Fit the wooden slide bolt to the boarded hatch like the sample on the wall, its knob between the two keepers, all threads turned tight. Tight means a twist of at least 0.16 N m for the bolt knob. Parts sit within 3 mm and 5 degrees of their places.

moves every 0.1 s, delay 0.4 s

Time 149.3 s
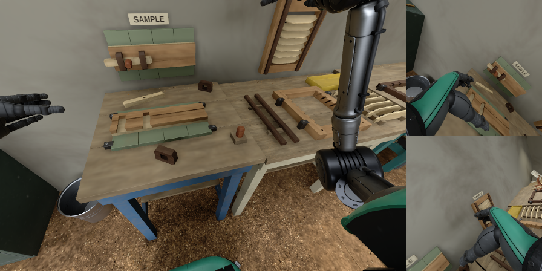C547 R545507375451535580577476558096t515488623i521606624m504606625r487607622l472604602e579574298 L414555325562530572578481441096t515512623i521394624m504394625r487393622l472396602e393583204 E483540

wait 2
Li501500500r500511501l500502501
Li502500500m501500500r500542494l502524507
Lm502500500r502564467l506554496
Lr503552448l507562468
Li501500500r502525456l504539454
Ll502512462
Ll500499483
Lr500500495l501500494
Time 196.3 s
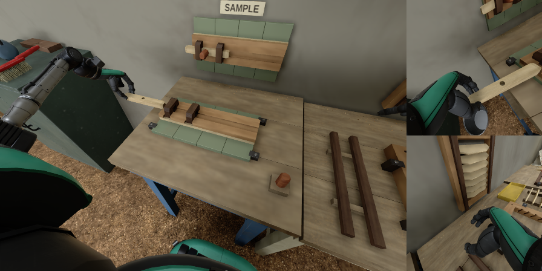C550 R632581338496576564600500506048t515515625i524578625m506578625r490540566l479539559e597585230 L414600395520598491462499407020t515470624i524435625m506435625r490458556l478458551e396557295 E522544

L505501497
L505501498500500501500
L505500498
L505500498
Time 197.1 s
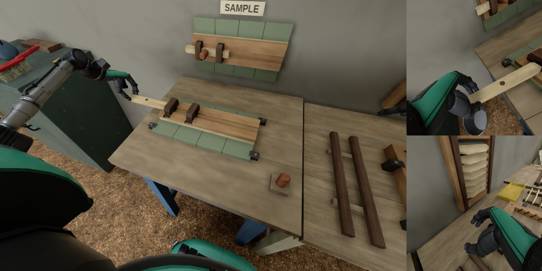C550 R632581338496576564600500506048t515515625i524578625m506578625r490540566l479539559e597585230 L418601393519598491462499408020t515470624i524435625m506435625r490458556l478458551e395557293 E522544

L504499498
hold
L501500500
hold
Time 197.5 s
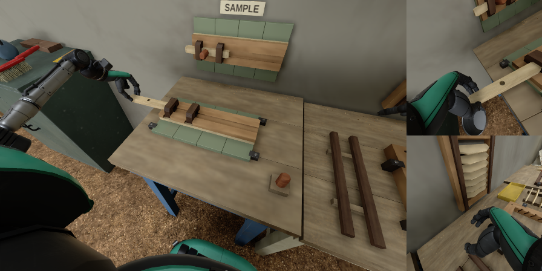C550 R632580338496576564600500506048t515515625i524578625m506578625r490540566l479539559e597585230 L420601392519598491462499408020t515470624i524435625m506435625r490458556l478458551e394557292 E522544

hold
L504499498
L509499496
L515499493
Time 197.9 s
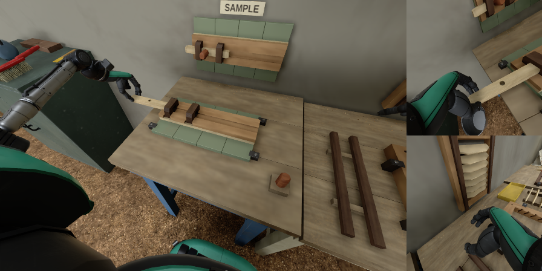C550 R632580338496576564600500506048t515515625i524578625m506578625r490540566l479539559e597585230 L421601392519598491462499408020t515470624i524435625m506435625r490458556l478458551e394557292 E522544

L520499491
L525499490
L527499490
L525499490
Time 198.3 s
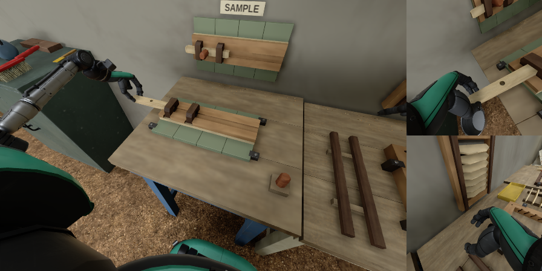C550 R632580338496576564600500506048t515515625i524578625m506578625r490540566l479539559e597585230 L424601391519598491462499408020t515470624i524435625m506435625r490458556l478458551e393557291 E522544

L522499491
L519499492
L516500494
L515500494
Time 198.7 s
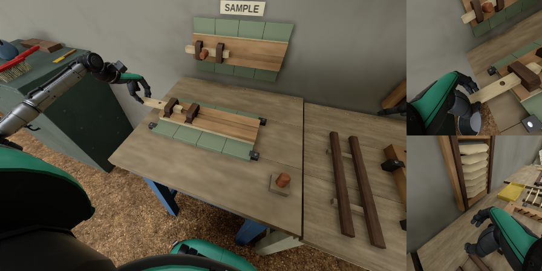C550 R632580338496576564600500506048t515515625i524578625m506578625r490540566l479539559e597585230 L435601387519598491462499408020t515470624i524435625m506435625r490458556l478458551e391557289 E522544

L517499493
L520499492
L522499492
L521499492
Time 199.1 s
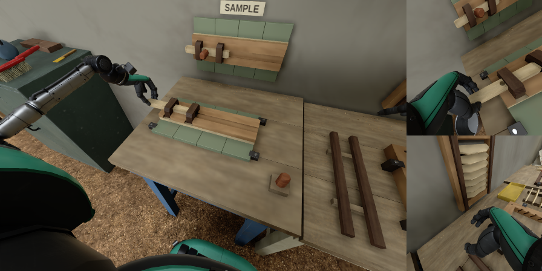C550 R632580338496576564600500506048t515515625i524578625m506578625r490540566l479539559e597585230 L443601383519598491461499408020t515470624i524435625m506435625r490458556l478458551e391557288 E522544

L519499493
L514499495
L510499497
hold
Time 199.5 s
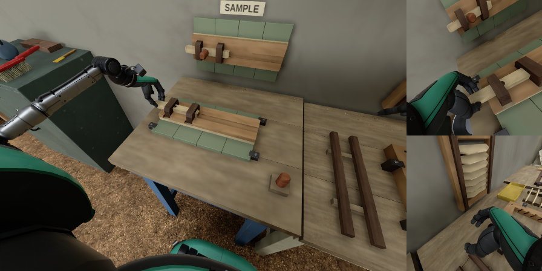C550 R632580338496576564600500506048t515515625i524578625m506578625r490540566l479539559e597585230 L451601380519598490462498408020t515471624i524435625m506436625r490458556l478458551e392558289 E522544

L502500500
L501500500
Li497515495m500513495r500499500
L500499500501500500500t502478492i498511496m500510496
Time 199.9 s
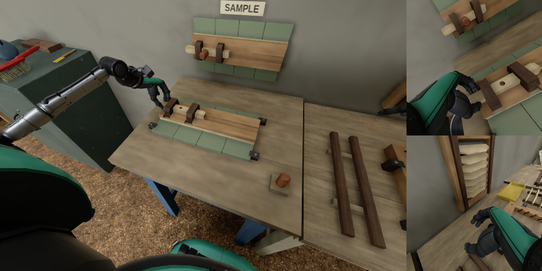C550 R632580338496576564600500506048t515515625i524578625m506578625r490540566l479539559e597585230 L455601379519598490462498408020t515471624i524436625m506436625r490458556l478458551e392559289 E522544

Lt501492498i500504499m500503499r500499500
Lt500501500i501500500m499500500r500501500
Lt500501500i501499500m500499500r500501500
Lt500501500i500498500m500498500
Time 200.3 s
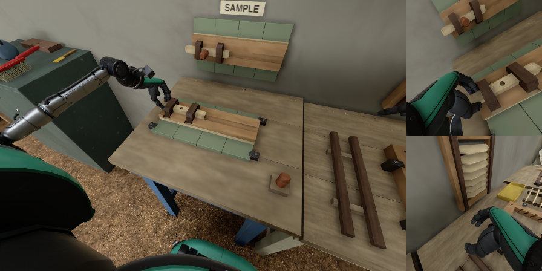C550 R632580338496576564600500506048t515515625i524578625m506578625r490540566l479539559e597585230 L455601378519598491462499408020t515471624i523435625m506436625r490457556l478458551e392559289 E522544

Lt500501500i500497500m500497500
Lt500505500i500494500m500494500r500500501l500501501
Lt500507500i500494500m500494500r500501502
L500500500r500501506l500501504
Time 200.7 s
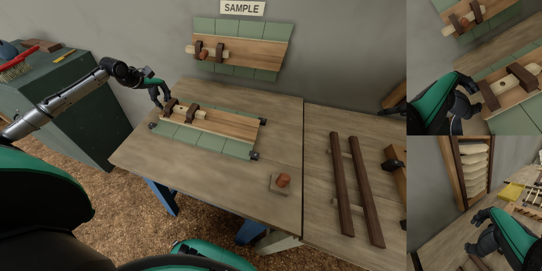C550 R632581338496576564600500506048t515515625i524578625m506578625r490540566l479539559e597585230 L455600378519598491462499408025t515474624i524434625m506434625r490458556l478458551e392559289 E522544

Lt501502500r500501505l501502506
hold
Lr500500502l500500503
Lr500500502l500500502
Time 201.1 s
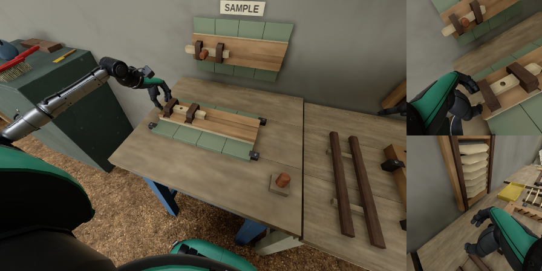C550 R632581338496576564600500506048t515515625i524578625m506578625r490540566l479539559e597585230 L455600378519598491462499408038t514480624i524428625m506428625r490459560l478459553e392559289 E522544

Lr500500502
Lm501499500r500500502l501501502
L500498500t500503500i500496500m501496500r500500502
L500490500t500507500i500492500m500492500
L501480499
L504476496e497490503
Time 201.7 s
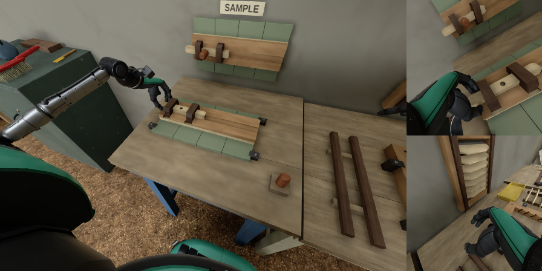C550 R632581338496576564600500506048t515515625i524578625m506578625r490540566l479539559e597585230 L455601378519598491462499408038t515480624i524427625m506427625r490459564l478461559e392559289 E522544

L509477492500501501500m500499500e497490502
L520484483500502501500
L530490475501504501500
L537496468501505502500
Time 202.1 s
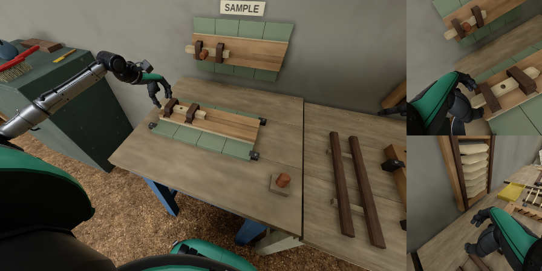C550 R632580338496576564600500507048t515515625i524578625m506578625r490540566l479539559e597585230 L456594378519598491462499408051t515486624i524420625m506420625r490459565l479461560e391556289 E522544

L540496466502505502500
L541497465502505502500
L541497465501505502500
L541497465501505502500
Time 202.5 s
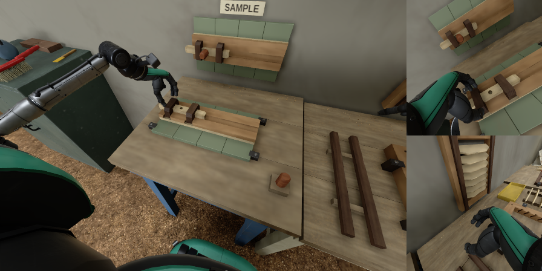C550 R632580338496576564600500506048t515515625i524578625m506578625r490540566l479539559e597585230 L468589368516598492457499410052t515487624i524420625m506420625r490459565l479461560e391555290 E522544

L541496465501505502500
L541496465501505502500
L541497465501505502500
L541497465502505502500
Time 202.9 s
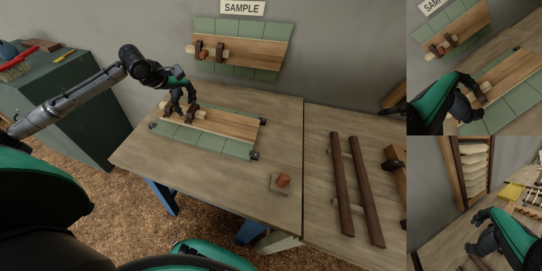C550 R632580338496576564600500506048t515515625i524578625m506578625r490540566l479539559e597585230 L485588353512599493451500413052t515487624i524419625m506420625r490459565l479461560e396560292 E522544

L541497464502505502500
L541497464501505501500
L541497465501505502500
L541496465501505502500
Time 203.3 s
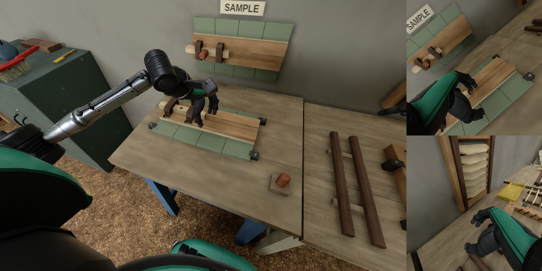C550 R632580338496576564600500506048t515515625i524578625m506578625r490540566l479539559e597585230 L502587338509599495444500417052t515487624i524419625m506420625r490459565l479461560e407568298 E522544

L541496465502506502500
L540497464502506502500
L540497464501505502500e548502508
L541497464501505502500e549499506
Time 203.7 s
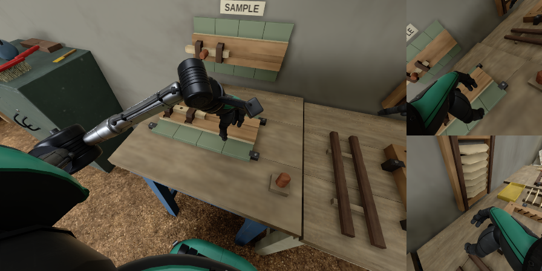C550 R632580338496576564600500506048t515515625i524578625m506578625r490540566l479539559e597585230 L522585322505600496438500422052t515487624i524419625m506420625r490459565l479461560e425574304 E522544

L540497465502505502500
L537499468502504501500
L531502473501504501500e534494501
L519508483e516490505
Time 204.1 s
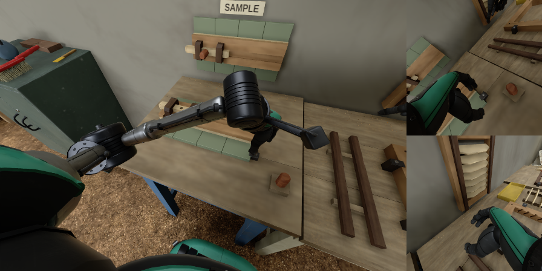C550 R632580338496576564600500506048t515515625i524578625m506578625r490540566l479539559e597585230 L537584308502600498432500426052t515487624i524419625m506420625r490459565l479461560e445575308 E522544

L508513493e502495503
L502510498
hold
hold
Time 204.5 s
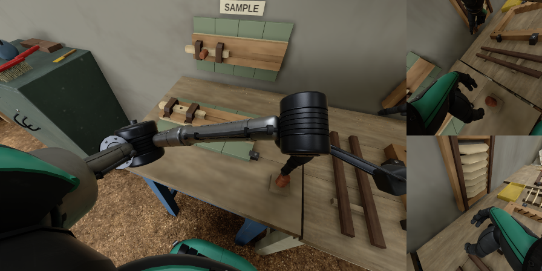C550 R631580338496576564600500506048t515515625i524578625m506578625r490540566l479539559e596585230 L550585297499600500429500430052t515487624i524419625m506420625r490459565l479461560e460572309 E522544

hold
hold
hold
L498508500500499500500t500495500i500505500m500505500
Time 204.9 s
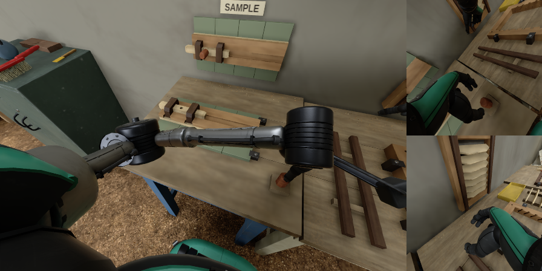C550 R632580338496576564600500506048t515515625i524578625m506578625r490540566l479539559e597585230 L551588297500600500429500430052t515487624i524419625m506420625r490459565l479461560e459573308 E522544

L497516500500498500500
L497519499500498500500t500495500m500505500
L498518499501498500500t500499500i499500500m501500500
L498517499t500495499i499502500m500502499l500500499
L499515500500499500500t500499500i500502500m500502500l501500500
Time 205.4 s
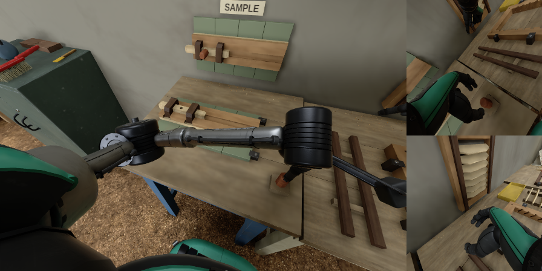C550 R632580338496576564600500507048t515515625i524578625m506578625r490540566l479539559e597585230 L550591297500600500430500429046t515483624i524423625m506423625r490459565l479461560e458574308 E522544

L500513500t500498500i500501500m500502500
L500510500t500492499i500504500m500504500r500500498l500500498
L499506500t500499500i500500501m500500501r500500501l499500500
Lt500494500i500503500m500503500r500500499l500500499
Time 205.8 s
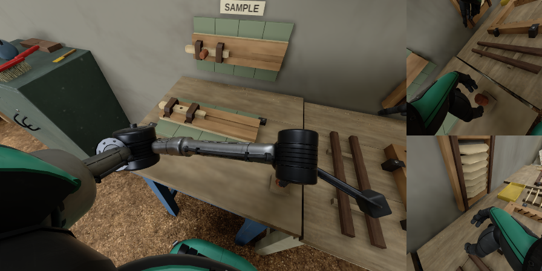C550 R632580338496576564600500507048t515515625i524578625m506578625r490540566l479539559e597585230 L549599297500600500431500427039t515480624i523425625m506426625r490459565l479461559e455577306 E522544

Lt500504501i500499500m500499500r500500502l500500501
Lt500500501i500503500m500503500
Lt500497500i500508500m500505500
Li500510500m500504500
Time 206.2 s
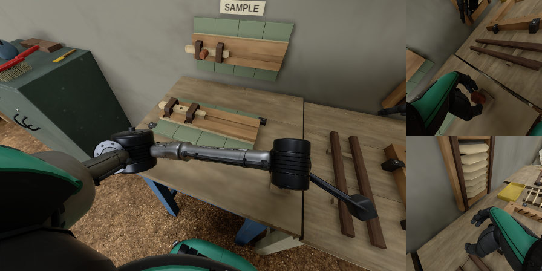C550 R632580338496576564600500507048t515515625i524578625m506578625r490540566l479539559e597585230 L549602297500600500431500427034t515476624i523427625m506427625r490459565l478461559e454578305 E522544

Lt500495500i500505500m500505500
Lt500501500i500499500m500505500
Li500499500
Lt500495499i500504499m500501499r500500499
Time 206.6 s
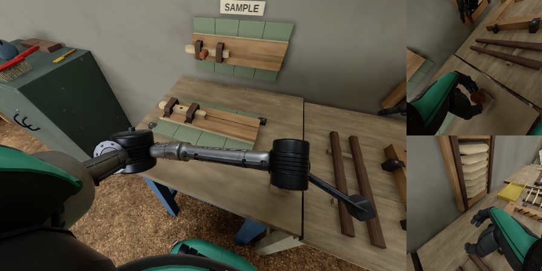C550 R632580338496576564600500506048t515515625i524578625m506578625r490540566l479539559e597585230 L549602297500600500431500427027t515474624i524433626m506432625r490459566l478461559e454578305 E522544

Lt500488497i499507498m500502498r500500497l501500498
Lt500490498i499506499m500501499
Lt501490498m500503499r500500497l501499497
Lt502489498i499506499m500505499r500500497
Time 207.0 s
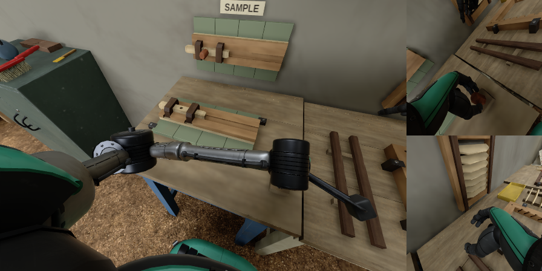C550 R632580338496576564600500507048t515515625i524578625m506578625r490540566l479539559e597585230 L549602297500600500431500427025t515475624i524435625m506434625r490459566l478461559e454578305 E522544

Li499507498r500500497l501500498
Lm499505498r500500497l500500498
L500497500t501488497r500500497l500500498
L500487500l500500498
